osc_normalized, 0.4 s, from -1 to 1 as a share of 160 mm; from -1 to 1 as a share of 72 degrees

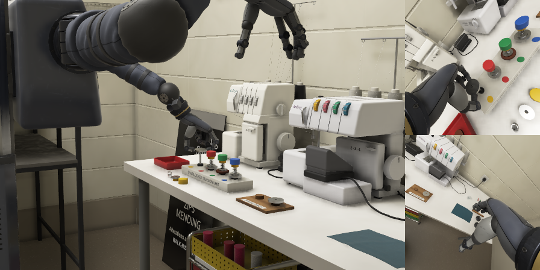R 380 -362 1138, 0 0 -100, 100 0 0, 96, tips 15 -12 123, 21 106 124, 4 106 125, -13 107 122, -28 104 102. L 556 321 813, 0 0 -100, -95 31 0, 21, tips 17 -22 106, 17 -71 108, 6 -45 62, -10 -43 56, -22 -42 51. Base. Camera -169 -1252 1134, 42 90 -15, 91 -42 1

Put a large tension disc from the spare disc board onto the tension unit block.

[0.000, 0.000, 0.000, 0.000, 0.000, 0.000, -1.00, 0.000, 0.000, 0.000, 0.000, 0.000, 0.000, 0.000, 0.000, 0.000, 0.000, 0.000, 0.000, 0.000, 0.000, 0.000, 0.000, 0.002, -0.044, 0.000, 0.000, 0.000, 0.54, 0.001, 0.041, 0.010, -0.007, -0.050, 0.013, 0.000, 0.000, 0.000, 0.000, 0.000, 0.000, 0.000, 0.000, 0.000, 0.000, 0.000, 0.000]
